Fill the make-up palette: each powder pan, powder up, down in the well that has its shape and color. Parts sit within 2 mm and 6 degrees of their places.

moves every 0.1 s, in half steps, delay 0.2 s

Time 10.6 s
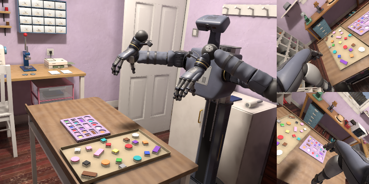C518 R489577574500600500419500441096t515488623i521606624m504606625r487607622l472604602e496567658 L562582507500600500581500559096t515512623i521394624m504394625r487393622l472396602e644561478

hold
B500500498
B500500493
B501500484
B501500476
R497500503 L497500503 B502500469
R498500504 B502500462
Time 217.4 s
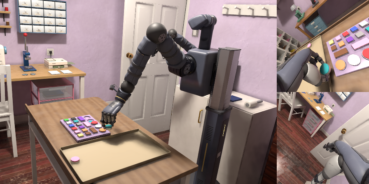C518 R547577742500600500426500567096t515488623i521606624m504606625r487607622l472604602e631567752 L473637531500600500569500572020t515477624i515429625m506455563r490458556l478459551e524518532

L431502589e457550502
L430504587e457562499
L428506589e458580493
L436510579e461592494
L447512565
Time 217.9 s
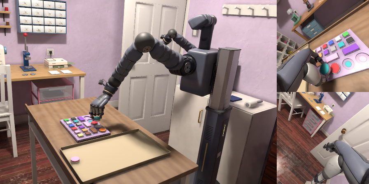C518 R548577742500600500426500567096t515488623i521606624m504606625r487607622l472604602e631567752 L454638555501600499569500572020t515477624i515429625m506455563r490458556l478459551e512530534

L468514543
L486514517
L497512505
L498508501
hold
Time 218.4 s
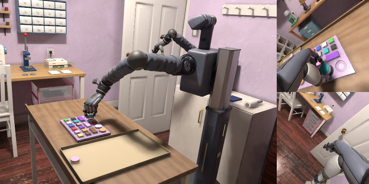C518 R547577741500600500426500567096t515488623i521606624m504606625r487607622l472604602e631567752 L445642567501600500569500572020t515477624i515429625m506455563r490458556l478459551e505551532

hold
hold
L501506502
L501514502
L500514500
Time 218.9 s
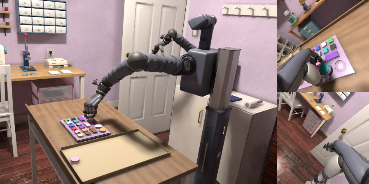C518 R547577742500600500426500567096t515488623i521606624m504606625r487607622l472604602e631567752 L444643567500600500569500572020t515477624i515429625m506455563r490458556l478459551e505553532

L500510500
L500510500
L501510502
hold
hold
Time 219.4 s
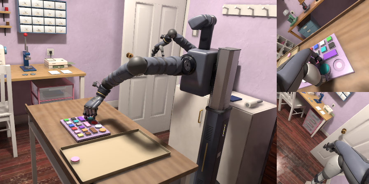C518 R547577742500600500426500567096t515488623i521606624m504606625r487607622l472604602e631567752 L444647567500600500569500572020t515477624i515429625m506455563r490458556l478459551e505558531

Lt501492499i501508499
L500498500t500497500i500503500
Lt500501500i500499500
L500496500t500502500i500498500
L500492500t500503500i500497500
L500486500t500504500i500496500
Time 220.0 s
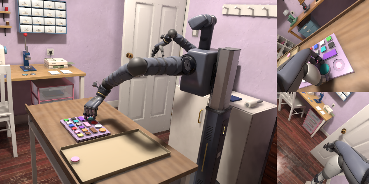C518 R547577742500600500426500567096t515488623i521606624m504606625r487607622l472604602e631567752 L444647568500600500569500572021t515478624i515428626m506455563r490458556l478459551e506559530

L500474500m500500502r500501501l500501501
L502466496500498500500m500501506r500503503l501502503
L501468473500494500500m500502507r500501506l500502505
L502478443500488500500t500501500m500501507r500501505
L504484414500482500500m500500505l500500502
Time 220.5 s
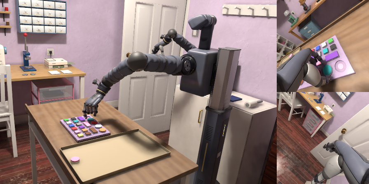C518 R547577742500600500426500567096t515488623i521606624m504606625r487607622l472604602e631567752 L444642567500600500569500572028t515482624i515423626m506456566r490459558l478460552e505551532

L504488395500478500500r500500502l501500502
L504492390500478500500m500499502r500500502
L503494391500478500500r500500502e514464504
L503496391499478498500r500500502l500500502
L504498390499478498500r500500502
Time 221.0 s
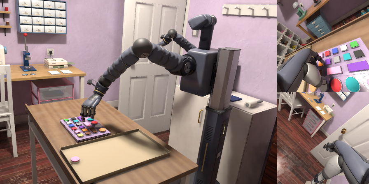C518 R547577742500600500426500567096t515488623i521606624m504606625r487607622l472604602e631567752 L445638544500600500556500583028t515483624i515423626m506457573r490460563l479461557e510535533

L504500390500478500500
L504502390500478500500
L504502392498476501500
L504504392497478500500
L503506391499478498500
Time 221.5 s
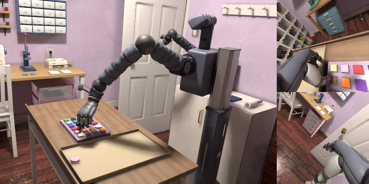C518 R547577742500600500426500567096t515488623i521606624m504606625r487607622l472604602e631567752 L446637514500600501538499593029t515483624i515423626m506456574r490460566l478461559e513532532

L503508391500478500500
L506512391500478500500
L504514395498478501500
L504520414497480500500
L501522436497486500500
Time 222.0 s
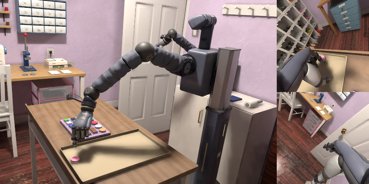C518 R547577742500600500426500567096t515488623i521606624m504606625r487607622l472604602e631567752 L447639485500600501518499598029t515483624i515423626m506456574r490460566l478461559e512541528

L502520465500492500500
L501516489
hold
L501502502
hold
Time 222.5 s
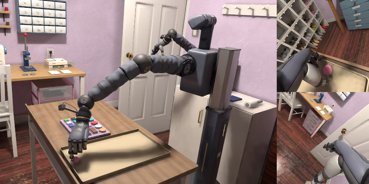C518 R547577741500600500426500567096t515488623i521606624m504606625r487607622l472604602e631567752 L447645470500600501506499600029t515483624i515423626m506456574r490460566l478461559e510554526

L500500500
L500502500
L502512499
L503524497
L502522499
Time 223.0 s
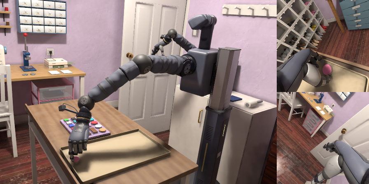C518 R547577742500600500426500567096t515488623i521606624m504606625r487607622l472604602e631567752 L447645470500600501507499600029t515483624i515423626m506456574r490460566l478461559e510554526

L500514500
hold
hold
hold
L500500500t500495500i500505500
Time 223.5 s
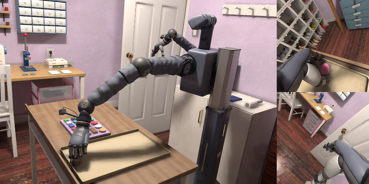C518 R547577741500600500426500567096t515488623i521606624m504606625r487607622l472604602e631567752 L447649470500600501507499600029t515483624i515423626m506456574r490460566l478461559e510558526

hold
Lt500495500i500506500
Lt500496500i500506500
Lt500499500i499503500
Lt500496499i500504499
Lt501492498i501508498m500500497r500499498l501500498
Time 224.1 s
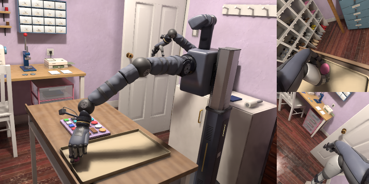C518 R547577742500600500426500567096t515488623i521606624m504606625r487607622l472604602e631567752 L447649470500600501507499600022t515479625i515428626m506456574r490460566l478461559e510558526

Lt501488497i502511497r500500497
L500490500t501489498m500500497r500500497l501499497
L500474500t501488498i501512498m500500497r500500497
L500464513497506500500m500500497r500500497l500500498
L498464538498518501500m500500497r500500497l500500498
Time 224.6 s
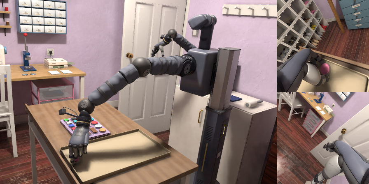C518 R547577741500600500426500567096t515488623i521606624m504606625r487607622l472604602e631567752 L447648470500600501507499600020t515478624i516430625m506456571r490460563l479460557e510556526

L494470568500530500500
L492476590502536499500m500500497r500500497l500499498
L491482604502538499500
L489486608500538500500t500489498m500500497r500499498l500499498e504446520
L489490608500540500500e501456520
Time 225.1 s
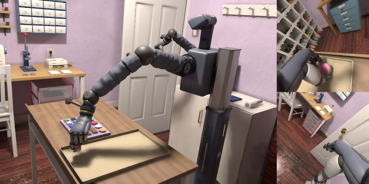C518 R548577742500600500426500567096t515488623i521606624m504606625r487607622l472604602e631567752 L446641483500600500526500597020t515477624i515430626m506456567r490460559l479460554e512542528

L490492607502540499500i502512497m500499498r500499499l500499498
L490494607503538500500
L490496607501538502500t501488498m500499499r499499499
L490496607500538500500
L489498608502540499500
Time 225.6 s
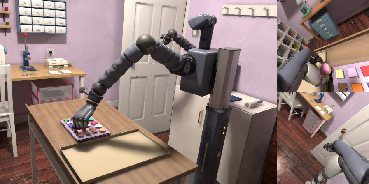C518 R547577742500600500426500567096t515488623i521606624m504606625r487607622l472604602e631567752 L444638512500600500559500581020t515478624i515430626m506455563r490459557l478458551e513531532

L489500608502540499500i501511497r500499499
L490500607501538502500
L489502606501538502500e488514505
L490504607502538499500
L490506607502538499500
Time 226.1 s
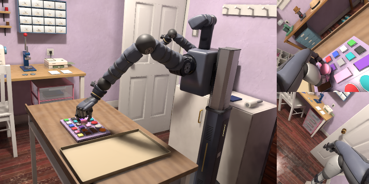C518 R547577742500600500426500567096t515488623i521606624m504606625r487607622l472604602e631567752 L441638542500600499584500554021t515478624i515430625m506455563r490458556l478458551e513532532

L489506608501540502500
L491510596501538502500
L493514576500532500500
L495516551500522500500
L498516523
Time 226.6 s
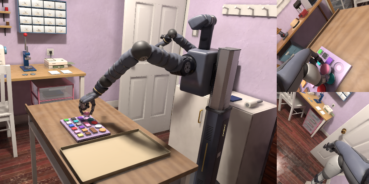C518 R547577742500600500426500567096t515488623i521606624m504606625r487607622l472604602e631567752 L438639570500600500598500521021t515478624i515430625m506455563r490457556l478458551e508541532

L498514504
L499510498
hold
hold
hold
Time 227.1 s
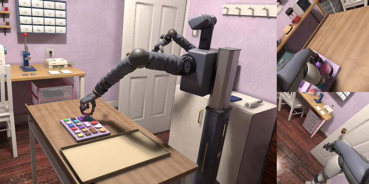C518 R547577741500600500426500567096t515488623i521606624m504606625r487607622l472604602e631567752 L437643577500600499599500511021t515478624i515430625m506455563r490457556l478458551e507548531

L500508500
L498514501
L498514501
L500510500
L501510502
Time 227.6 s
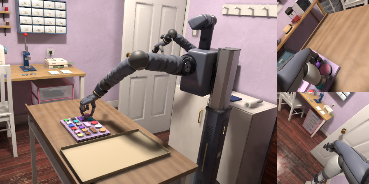C518 R547577742500600500426500567096t515488623i521606624m504606625r487607622l472604602e631567752 L437645577500600500599500511021t515478624i515430625m506455563r490457556l478458551e507551531

L501508502
L500504500
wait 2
Lt501494499i501505499
Lt500501500i500501500
L500498500t500502500i500499500
L500496500t500503500i500497500
L500492500t500503500i500496500
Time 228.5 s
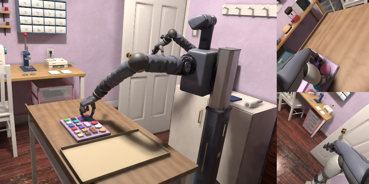C518 R548577742500600500426500567096t515488623i521606624m504606625r487607622l472604602e631567752 L437647577500600500599500511022t515479624i515430625m506455563r490457556l478458551e506553530

L500486500t500504500i500495500m500501503r500501502l500501501
L500474500t500502500m500501506r500503503l501503503e501466507
L503464500r500502506l501502505e502452512
L513460503m500500506r500501504
L527458504500502500500m500500505r500500503l500500502
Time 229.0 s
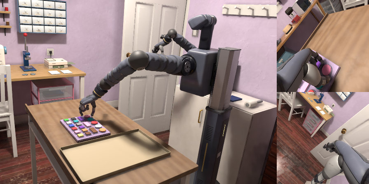C518 R547577742500600500426500567096t515488623i521606624m504606625r487607622l472604602e631567752 L437644577500600500599500511029t515483624i515424625m506456566r490459558l478460552e507549531

L541452505m500501505r500500502l500499503
L546442506r500500502
L551438505r500500502
L552438506r500500502l500500501
L552438506r500500502e544428513
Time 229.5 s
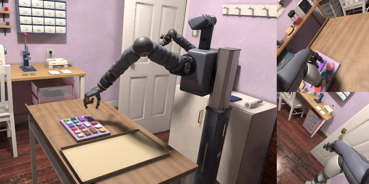C518 R547577742500600500426500567096t515488623i521606624m504606625r487607622l472604602e631567752 L445631578499600500599501511028t515483624i515424625m506457574r490460563l478460558e511532533

L548440504l500501501
L538452505r500500501
L527468504
L514484501
hold
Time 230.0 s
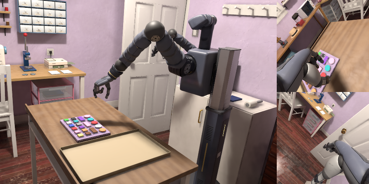C518 R548577742500600500426500567096t515488623i521606624m504606625r487607622l472604602e631567752 L458615579499600500599501511028t515483624i515424625m506457574r490460566l478461559e523515535

hold
hold
hold
hold
hold
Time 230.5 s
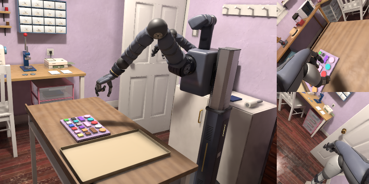C518 R547577742500600500426500567096t515488623i521606624m504606625r487607622l472604602e631567752 L460613580500600500599500511028t515483624i515424625m506457574r490460566l478461559e525513536

hold
hold
hold
hold
hold
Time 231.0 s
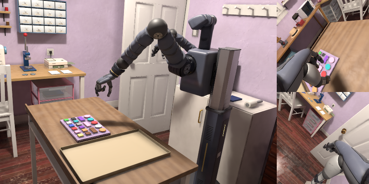C518 R547577742500600500426500567096t515488623i521606624m504606625r487607622l472604602e631567752 L460613580500600500599500511028t515483624i515424625m506457574r490460566l478461559e525513536

hold
hold
hold
hold
hold
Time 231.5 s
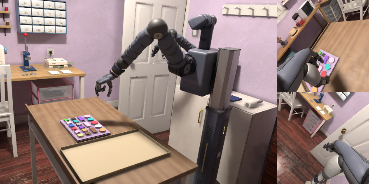C518 R547577742500600500426500567096t515488623i521606624m504606625r487607622l472604602e631567752 L460613580500600500599500511028t515483624i515424625m506457574r490460566l478461559e525513536

done
